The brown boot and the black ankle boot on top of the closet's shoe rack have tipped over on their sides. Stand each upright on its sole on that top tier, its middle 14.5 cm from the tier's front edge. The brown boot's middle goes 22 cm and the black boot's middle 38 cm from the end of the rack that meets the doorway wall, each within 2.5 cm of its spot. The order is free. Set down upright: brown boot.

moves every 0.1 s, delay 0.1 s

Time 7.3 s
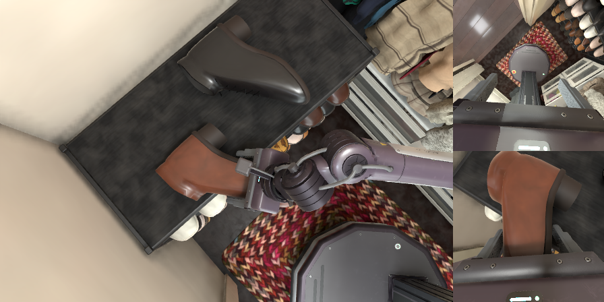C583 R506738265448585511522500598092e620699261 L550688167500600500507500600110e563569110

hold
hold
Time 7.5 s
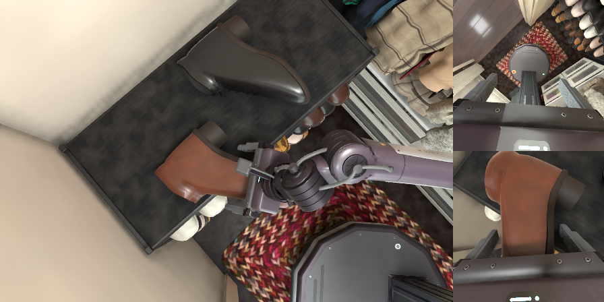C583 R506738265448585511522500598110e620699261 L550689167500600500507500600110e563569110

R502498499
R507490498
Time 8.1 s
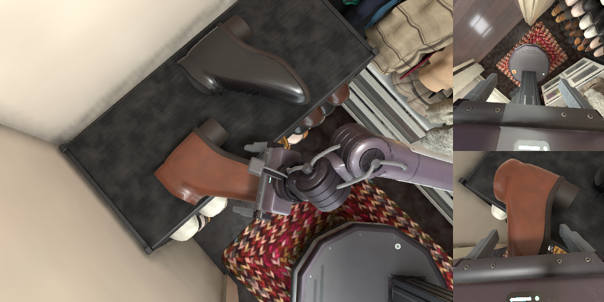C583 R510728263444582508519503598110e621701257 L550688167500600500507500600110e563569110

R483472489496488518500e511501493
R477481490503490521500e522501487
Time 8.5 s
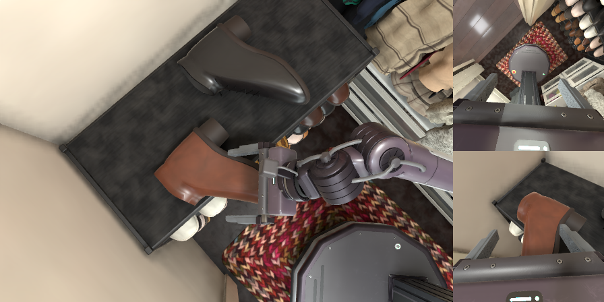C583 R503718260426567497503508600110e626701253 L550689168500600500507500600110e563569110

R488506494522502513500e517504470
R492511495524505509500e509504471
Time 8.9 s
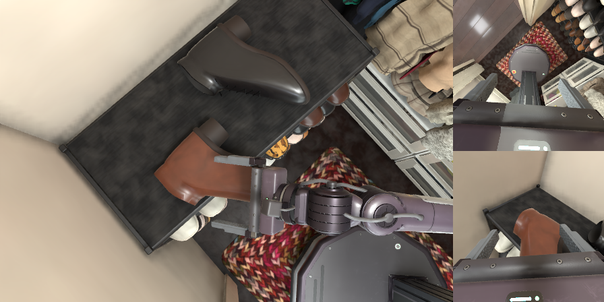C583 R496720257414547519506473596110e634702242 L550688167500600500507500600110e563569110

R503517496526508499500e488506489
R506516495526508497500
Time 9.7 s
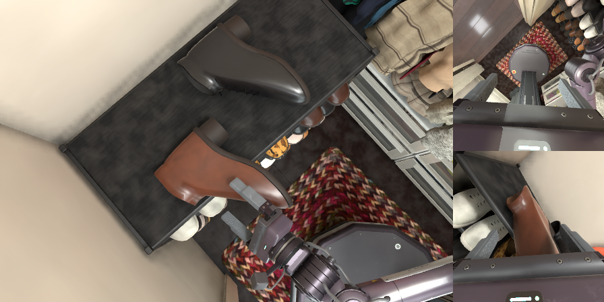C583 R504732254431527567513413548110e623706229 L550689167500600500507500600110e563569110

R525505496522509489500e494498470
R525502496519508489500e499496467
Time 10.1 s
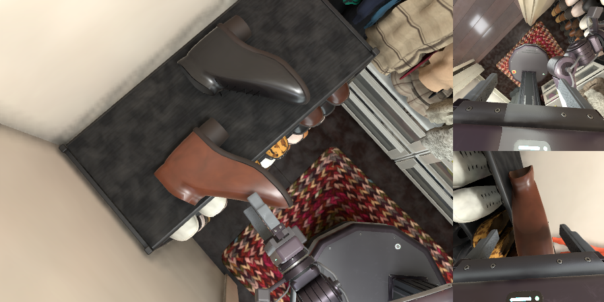C583 R514734252443514581501402518110e621706217 L550688167500600500507500600110e563568110

R514500498509504495500e494501498
R508500500505502497500
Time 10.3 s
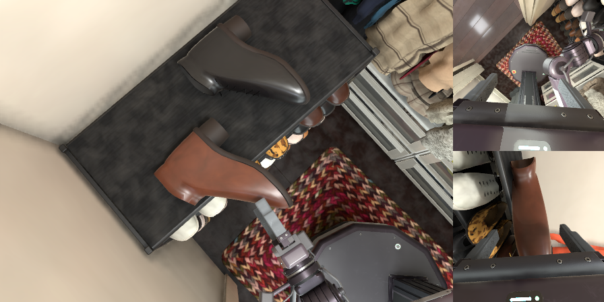C583 R518734251447510584497401510110e621705215 L550689167500600500507500600110e563569110

hold
hold
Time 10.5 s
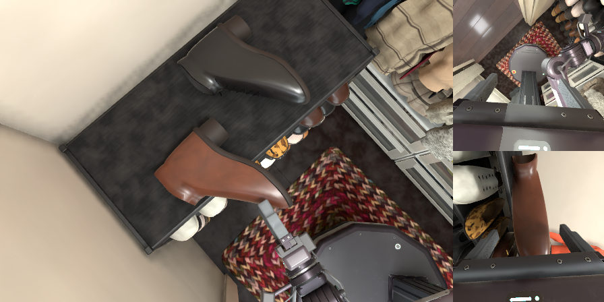C583 R519734251448509585495400507110e620706215 L550689167500600500507500600110e563569110

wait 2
R501499500
R501500501
hold
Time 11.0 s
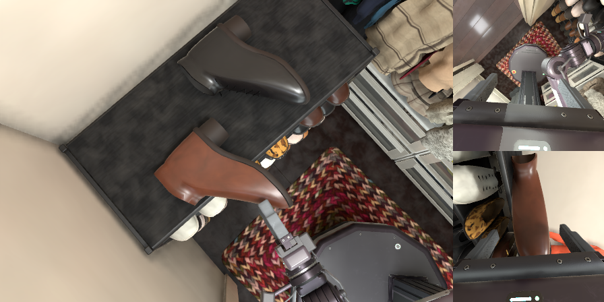C583 R519734251448509585495400507110e620706215 L550689167500600500507500600110e563569110

hold
hold
R494499510501502500500
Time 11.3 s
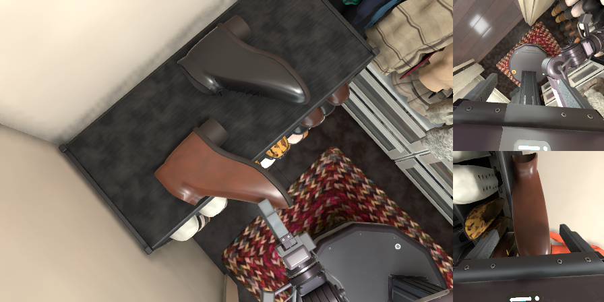C583 R519734251448509585495400507110e620706215 L550689167500600500507500600110e563569110

R487499520501503500500e484502499
R485501523e485501501
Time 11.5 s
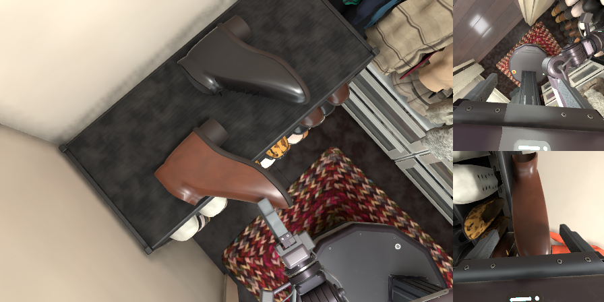C583 R518734253449508586495400507110e619706216 L551688167500600500507500600110e563569110

R486502523500501501500e489501502
R490501519e492501500
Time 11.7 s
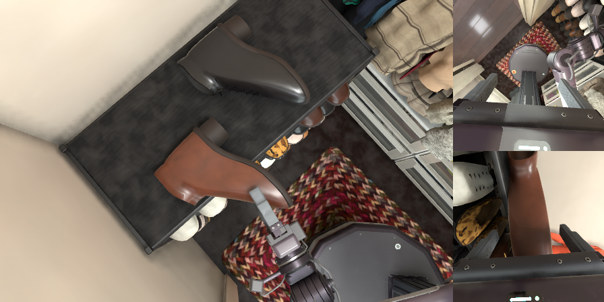C583 R514734258451508587495400506110e616706216 L550688167500600500507500600110e563569110

R495500513500500500500e495500499
R498499506e497499500
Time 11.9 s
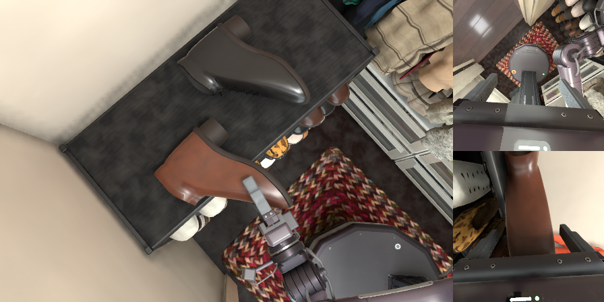C583 R511735263451508587496400506110e614706216 L550689167500600500507500600110e563569110

Re498500500
R501500500
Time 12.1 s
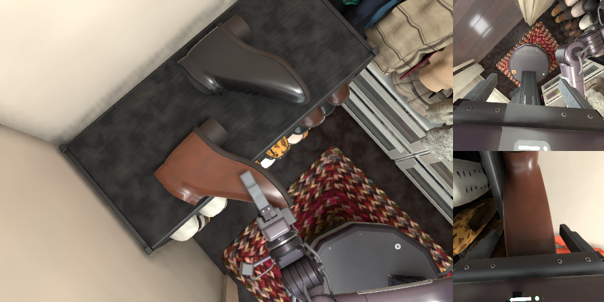C583 R511735265451508587496400506110e613706216 L550688167500600500507500600110e563568110

hold
R501499500500500500460 L501499500
R501499500500500500460
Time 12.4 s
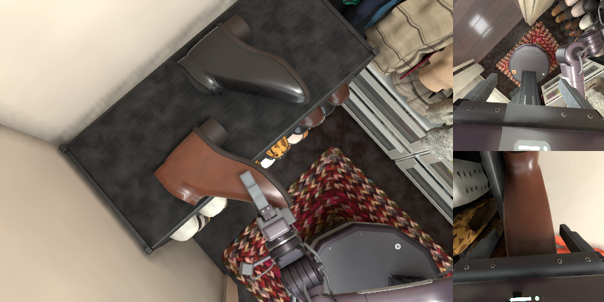C583 R510735265451508587496400506110e614706216 L550688167500600500507500600110e563569110

R501500500500500500460
hold
hold
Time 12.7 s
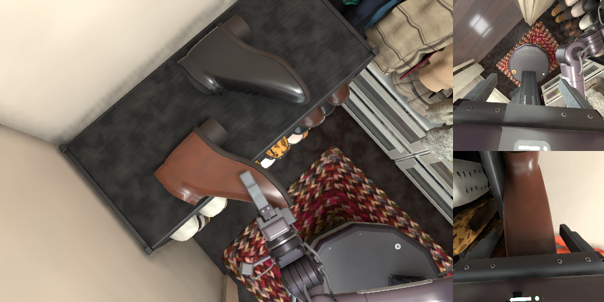C583 R511735265451508587496400506110e614706216 L550688167500600500507500600110e563569110

R501499499500500500460
R501499499500500500460
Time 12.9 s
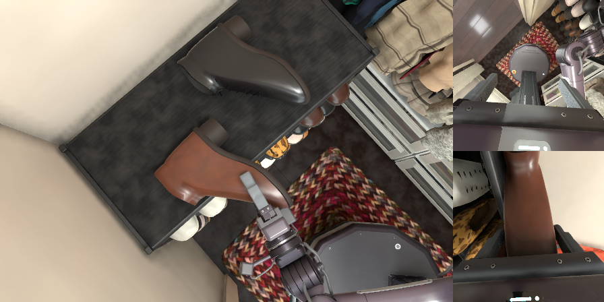C583 R511735265451508587496400506081e613706216 L550688167500600500507500600110e563569110

R501500500500500500490
R501499500500500500490
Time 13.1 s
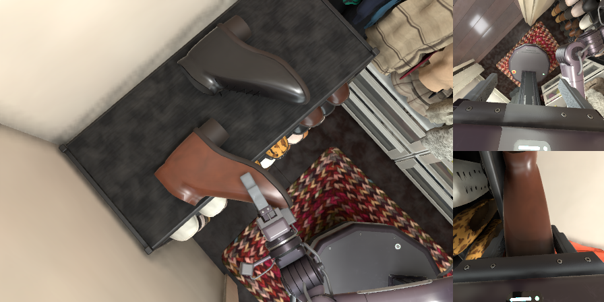C583 R511735265451507587496400506072e613706216 L550688167500600500507500600110e563569110

R501499500500500500490
R501498500499500500490
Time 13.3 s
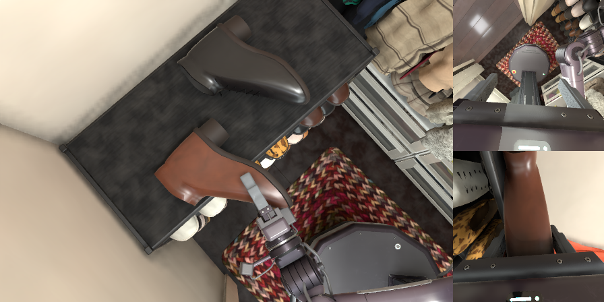C583 R511735265451508587496400507070e614706216 L550688167500600500507500600110e563569110

R501492500497500504490
R500487500494500508490
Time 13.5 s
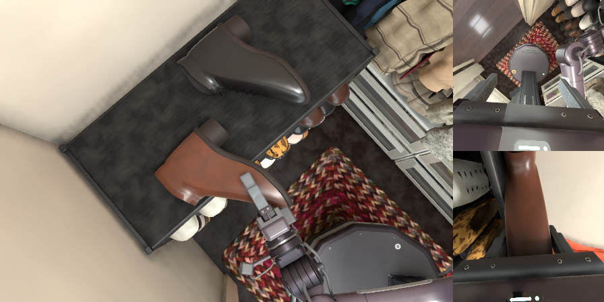C583 R511735265451508587496400507067e614706216 L550688167500600500507500600110e563569110

R499485501490501512490
R497484503488501515500e501500502
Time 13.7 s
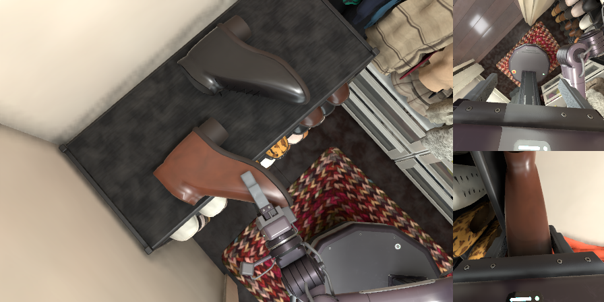C583 R510733265451510586501401512066e615706216 L550688167500600500507500600110e563569110

R494488506487501518500e499501505
R491493509486501519500e496501505
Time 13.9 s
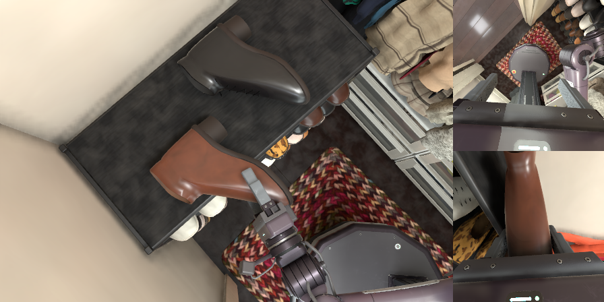C583 R510730266450514586511403522066e616706216 L550688167500600500507500600110e563568110

R488495513485501518500e493501508
R486496515485501518500e492501508
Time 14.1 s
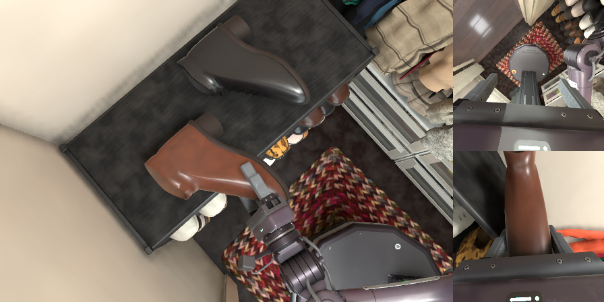C583 R507729268449516585525409532066e615706217 L550688167500600500507500600110e563569110

R485497516485501518500
R484497517486501518500
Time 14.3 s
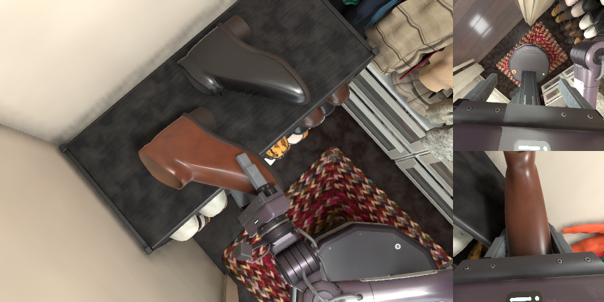C583 R504728271447519583537417543066e614706219 L550688167500600500507500600110e563568110

R482497517486501518500
R482500517485501517500
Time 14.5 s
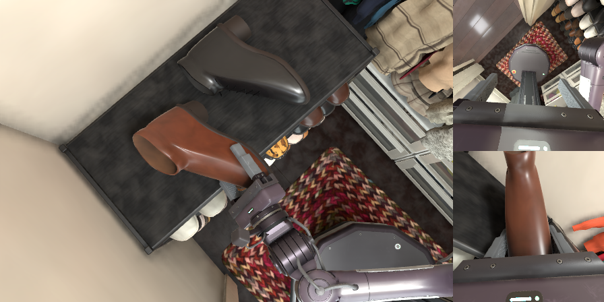C583 R500728275446522581547428551066e612707220 L550688167500600500507500600110e563568110

R482500516485501518500
R482501514485501518500
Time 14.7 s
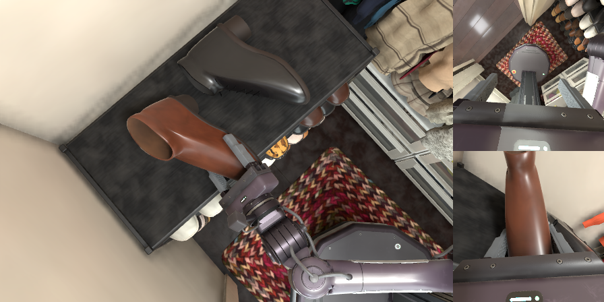C583 R496728279443524579556441558066e610707220 L550688167500600500507500600110e563568110

R483502511486501518500
R485503508486501518500
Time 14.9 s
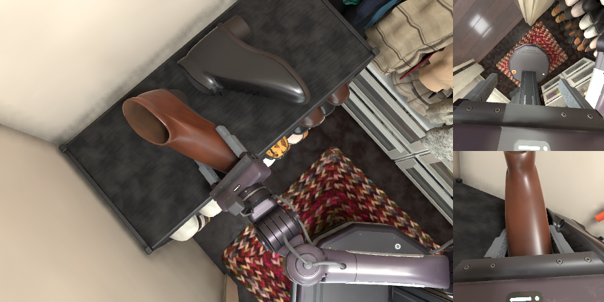C583 R491729283441526576564457564066e607707221 L550688167500600500507500600110e563568110

R488503505487500516500
R491503502488500514500
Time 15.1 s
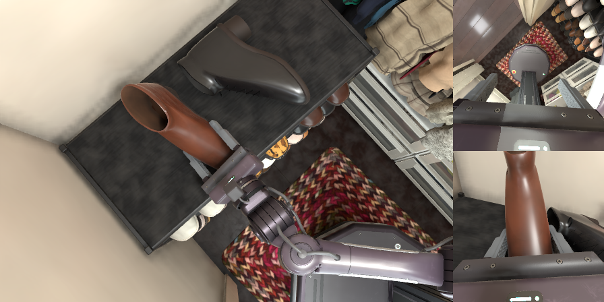C583 R487730285438526574569473567066e605707221 L550688167500600500507500600110e563568110

R494504500490501513500
R496504498493501510500
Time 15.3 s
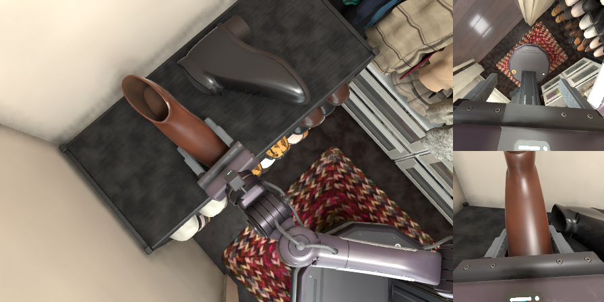C583 R485731286435527571571488569066e604706221 L550688167500600500507500600110e563568110

R499506498496500506500
R500507498
